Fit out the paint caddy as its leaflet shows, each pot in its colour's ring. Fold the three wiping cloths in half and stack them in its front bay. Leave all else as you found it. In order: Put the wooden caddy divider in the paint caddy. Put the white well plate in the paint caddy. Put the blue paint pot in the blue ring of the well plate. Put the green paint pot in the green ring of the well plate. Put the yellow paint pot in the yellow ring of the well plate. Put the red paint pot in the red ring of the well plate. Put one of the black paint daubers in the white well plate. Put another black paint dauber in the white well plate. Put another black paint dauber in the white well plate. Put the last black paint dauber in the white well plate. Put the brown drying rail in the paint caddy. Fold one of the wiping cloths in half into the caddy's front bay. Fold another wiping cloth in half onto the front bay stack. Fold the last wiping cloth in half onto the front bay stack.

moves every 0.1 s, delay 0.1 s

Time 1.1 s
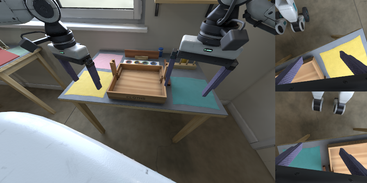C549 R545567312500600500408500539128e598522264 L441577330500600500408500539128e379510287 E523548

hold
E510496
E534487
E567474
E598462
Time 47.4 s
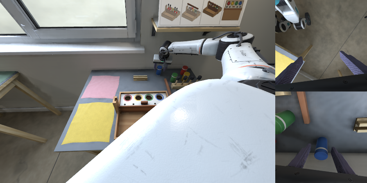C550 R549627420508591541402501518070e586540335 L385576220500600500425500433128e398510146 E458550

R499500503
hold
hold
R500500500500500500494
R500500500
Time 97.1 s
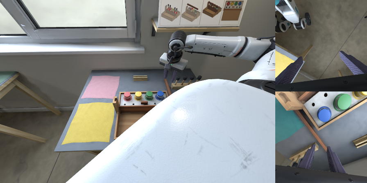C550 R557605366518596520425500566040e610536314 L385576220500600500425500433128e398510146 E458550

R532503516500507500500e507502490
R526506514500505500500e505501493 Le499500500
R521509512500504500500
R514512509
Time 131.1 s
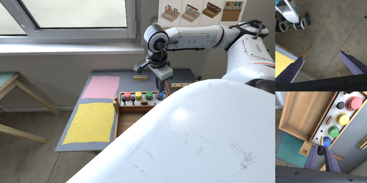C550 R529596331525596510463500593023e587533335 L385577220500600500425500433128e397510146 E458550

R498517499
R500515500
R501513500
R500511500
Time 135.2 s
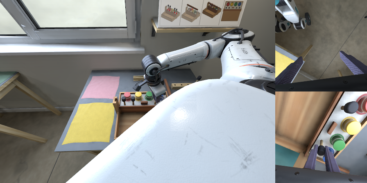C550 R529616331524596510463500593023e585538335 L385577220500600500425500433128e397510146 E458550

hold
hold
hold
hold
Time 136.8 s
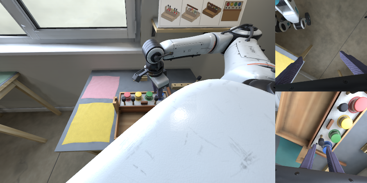C550 R529603331524596510463500593035e587535335 L385577220500600500425500433128e397510146 E458550

R511500508500498500506
R522499517500496500500
R530498523500495500500
R534497526500494500500
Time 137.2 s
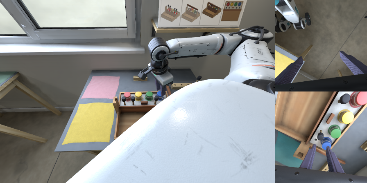C550 R537603337524597511458500591038e596536328 L385577220500600500425500433128e397510146 E458550

R537498528500494500500
R538498528500494499500
R539499526500494499500
R539500525500494500500e521505470
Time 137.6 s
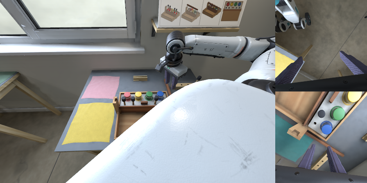C550 R554602349523597512450501587041e609537315 L385577220500600500425500433128e397510146 E458550

R540501523501494500500e520505471
R541502521501495499500e517505473
R543503519500495499500
R543504518500496500500
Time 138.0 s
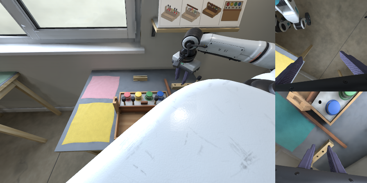C550 R573603359521597514443501582041e617539303 L385577220500600500425500433128e397510146 E458550

R543504518501496500500
R543504518501496499500e508503481
R543504518500496499500e506504485
R542504518500496500500e504501489
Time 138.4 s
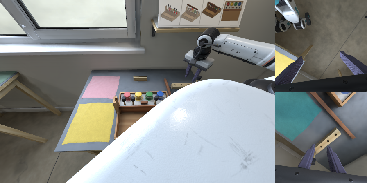C550 R592605367520597515438501578041e621540294 L385577220500600500425500433128e397510146 E458550

R539504516501496500500e503501491
R535504514501497499500
R528506512501498499500
R522509511500498499500
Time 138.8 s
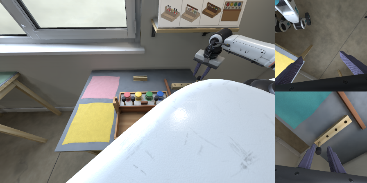C550 R608607373519597517434500575041e621540292 L385577220500600500425500433128e397510146 E458550

R515513508
R509515506501499500500
R505515504
R503513502e499505502
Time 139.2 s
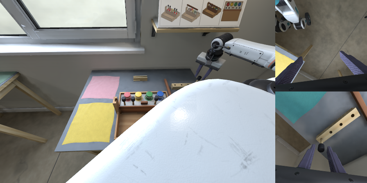C550 R613614376519597517433500574041e621539293 L385577220500600500425500433128e397510146 E458550

R502511502
R501509502
hold
R500501500
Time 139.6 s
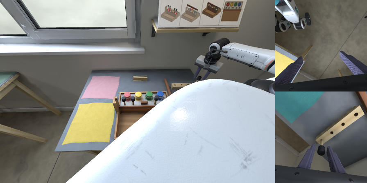C550 R613617377519597517433500574041e621541294 L385577220500600500425500433128e397510146 E458550

R500500500
hold
R500500500500500500496
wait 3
R500500500500500500496
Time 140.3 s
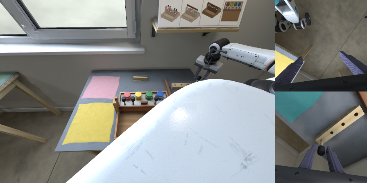C550 R613617377519597517433500574037e621541294 L385577220500600500425500433128e397510146 E458550

hold
R500500500500500500496
hold
R500500500500500500496
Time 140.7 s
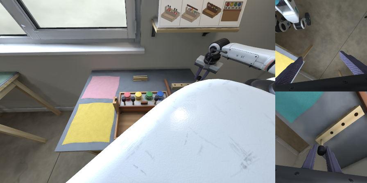C550 R613617377519597517433500574029e621541294 L385577220500600500425500433128e397510146 E458550

hold
R500500500500500500496
hold
R500500500500500500496
hold
R500500500500500500496
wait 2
R500496500
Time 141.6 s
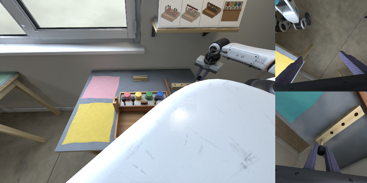C550 R613617377519597517433500574023e621541294 L385577220500600500425500433128e397510146 E458550

R500491500
R500488500
R500487500
R500484500
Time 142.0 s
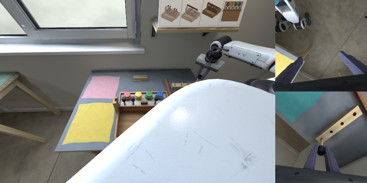C550 R613613377519597518433500574023e621540293 L385577220500600500425500433128e397510146 E458550

R500482500
R499480499
R497479497499501500500e500501500
R490480491499502500500e501502497
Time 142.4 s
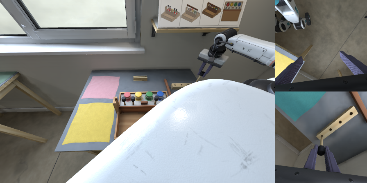C550 R613605376519597517433500574023e621539293 L385577220500600500425500433128e397510146 E458550

R481483484500504500500e502501494
R475486478500505499500e502500494
R470488475499506500500e501499497
R466490476499506501500e499500502
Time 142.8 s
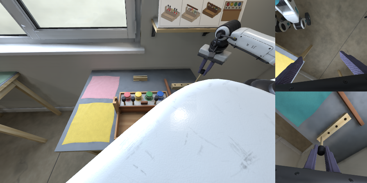C550 R604597369521596517438500578023e622540290 L385577220500600500425500433128e397510146 E458550

R462492478499506500500e498501507
R459494481500506500500e495500514
R457497483500507501500
R456498484499507501500
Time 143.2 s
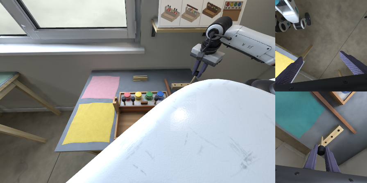C550 R587594359523596515446500584023e620539295 L385577220500600500425500433128e397510146 E458550

R457498484499506501500
R457498484499506501500
R457498484499506500500
R457498484500506500500
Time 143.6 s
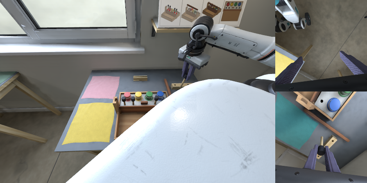C550 R567593352524596512454500589023e614537308 L385577220500600500425500433128e397510146 E458550

R458498483500507501500
R460498480499507501500
R464499476499508500500
R475500471500509500500
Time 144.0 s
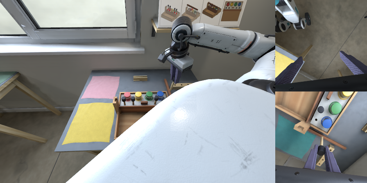C550 R549592344525596509464500593023e603536322 L385577220500600500425500433128e397510146 E458550

R486501469500509501500
R493508475500507501500
R497516483499505500500
R498518491
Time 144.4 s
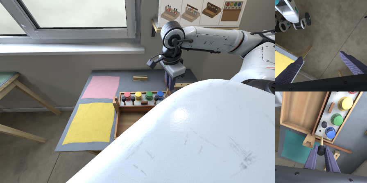C550 R543595332526596507475500597023e600536325 L385577220500600500425500433128e397510146 E458550

R499517498
R500516500
R500514500
R500511500
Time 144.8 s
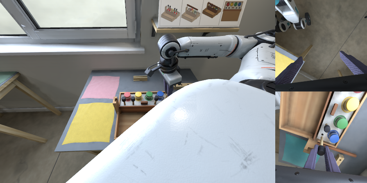C550 R543602331526596505476501597023e600536325 L385577220500600500425500433128e397510146 E458550

R500508500
R500505501
hold
R500500500
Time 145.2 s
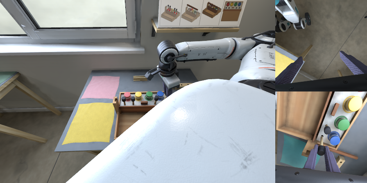C550 R543605331526596506476501597023e600537325 L385577220500600500425500433128e397510146 E458550

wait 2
R500500500
R499502500
R499503500
R500503500
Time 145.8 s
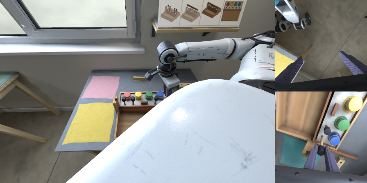C550 R542606331526596506476501597023e600537325 L385577220500600500425500433128e397510146 E458550

R500503500
R500504500
R500506500
R500506500
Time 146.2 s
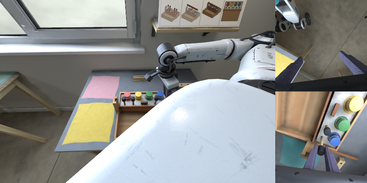C550 R543608331526596506476501597023e600537325 L385577220500600500425500433128e397510146 E458550

R500505500
R500505500
R500506500
R500506500500500501500
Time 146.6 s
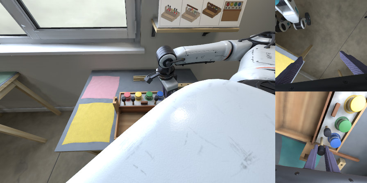C550 R543610331526596506476501597023e600537325 L385577220500600500425500433128e397510146 E458550

R500506500
R500505500
R500505500
R500506499
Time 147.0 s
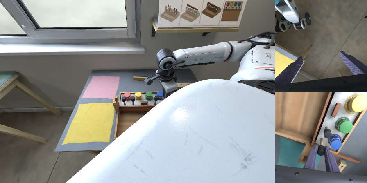C550 R543613331525597506476500597023e600538325 L385577220500600500425500433128e397510146 E458550

R500506499
R500505500
R500505501
R500505500
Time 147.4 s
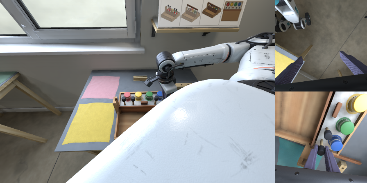C550 R543615331525597506476501597023e600538325 L385577220500600500425500433128e397510146 E458550

R500505500
R500505500
R500500500
hold
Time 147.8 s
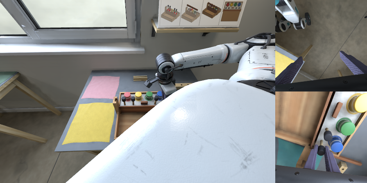C550 R543616331525597506476500597023e599538326 L385577220500600500425500433128e397510146 E458550

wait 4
R500500500500500500514
R500500500500500500510
hold
hold
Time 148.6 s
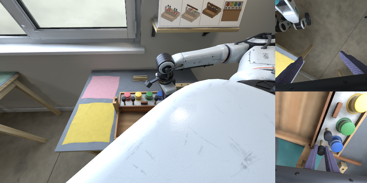C550 R543616331525597506476500597026e600538325 L385577220500600500425500433128e397510146 E458550

hold
hold
hold
hold
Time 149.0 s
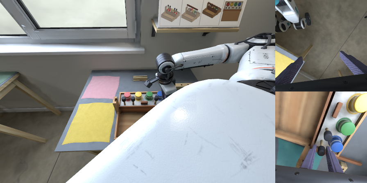C550 R543616331525597506476500597033e600538325 L385577220500600500425500433128e397510146 E458550

hold
R500493500
R500483500
R500475501500499500500
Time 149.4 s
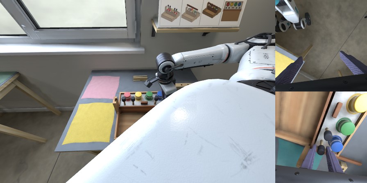C550 R543614331525597506476500597033e600538325 L385577220500600500425500433128e397510146 E458550

R500470504
R500472509500497500500
R499477514500494501500
R499486512
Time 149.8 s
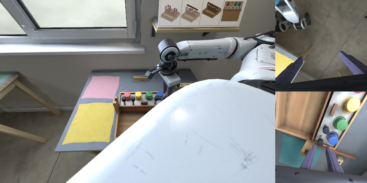C550 R542602334524597507472500596033e601536324 L385577220500600500425500433128e397510146 E458550

R500495505500498500500
hold
hold
R504501505499496501500
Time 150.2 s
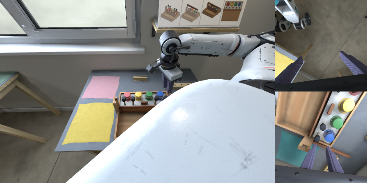C550 R542599336523597508469500595033e601536324 L385577220500600500425500433128e397510146 E458550

R507502510498491502500
R510502513498488502500
R512502515499485502500
R513502516499484503500
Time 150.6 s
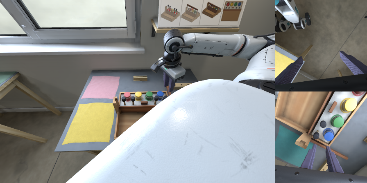C550 R546600340520598508455501590033e607535318 L385577220500600500425500433128e397510146 E458550

R513503515498484503500
R512503515498484503500
R511504514498483503500
R510506512498483502500
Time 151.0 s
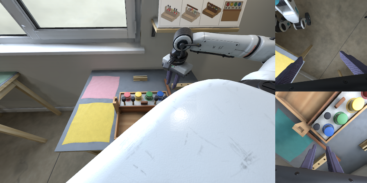C550 R551601347512599509434501576033e612535310 L385577220500600500425500433128e397510146 E458550

R509507511498484502500e507502491
R508507510498484502500e505503492
R508508509498484501500
R507510508498483501500
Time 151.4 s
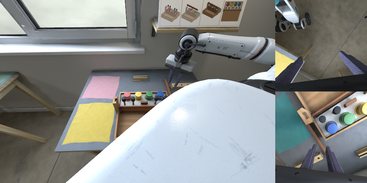C550 R555605352507599508417501556033e615535307 L385577220500600500425500433128e397510146 E458550

R506510507497483501500
R506510506497484501500
R505511505498484501500
R505513504498484501500
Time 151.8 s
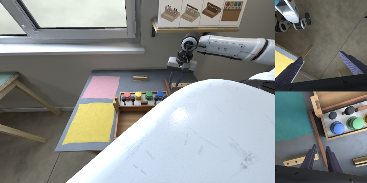C550 R558609355504600505406502533033e615535306 L385577220500600500425500433128e397510146 E458550

R505514505498484501500
R505516505497483501500
R505519505497484501500
R504525504498488501500
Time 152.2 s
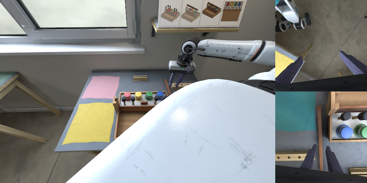C550 R560616357501600501400501508033e614534307 L385577220500600500425500433128e397510146 E458550

R502529502499492500500
R500527501500495500500
R500524500
R500521500
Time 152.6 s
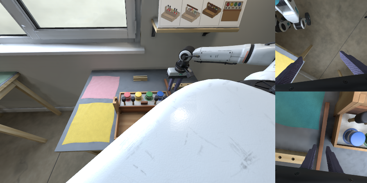C550 R561628358500600500400500497033e612534311 L385577220500600500425500433128e397510146 E458550

R500518500
R500515500
R500512500
R500510500
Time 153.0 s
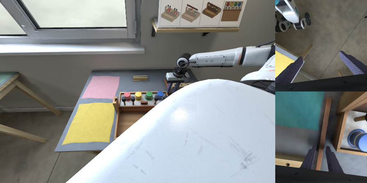C550 R561636358500600500400500497033e611535313 L385577220500600500425500433128e397510146 E458550

R500509500
R500505500
hold
hold
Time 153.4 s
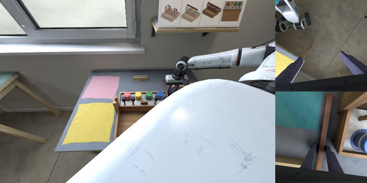C550 R561639358500600500400500497033e610535314 L385577220500600500425500433128e397510146 E458550

R500500500500500500467
hold
hold
hold
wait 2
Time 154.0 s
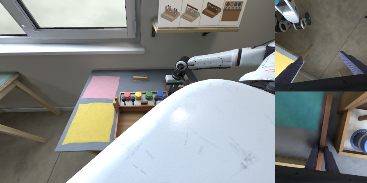C550 R561639358500600500400500497017e610535314 L385577220500600500425500433128e397510146 E458550

hold
hold
R500492500e504501496
R500483500e507501493
R500476500e507500490
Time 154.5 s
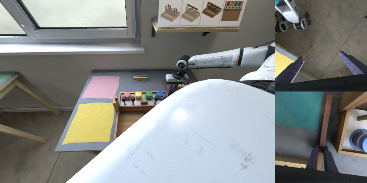C550 R561635358500600500400500497017e611535312 L385577220500600500425500433128e397510146 E458550

R501471500
R501463500
R501457500500501500500
R501455500
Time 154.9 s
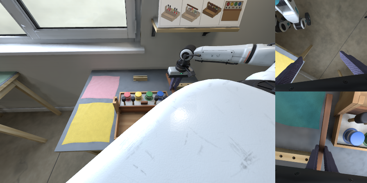C550 R561619358500600501400500498017e614534307 L385577220500600500425500433128e397510146 E458550

R501455499
R499455498499502500500
R497458496499505500500e501504500
R491471493500510500500
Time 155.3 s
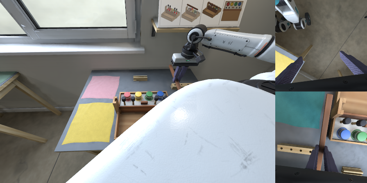C550 R561599357500600500400500502017e616535305 L385577220500600500425500433128e397510146 E458550

R485485490500513499500
R482494489499515499500
R481498489499515500500
R481500488500515501500
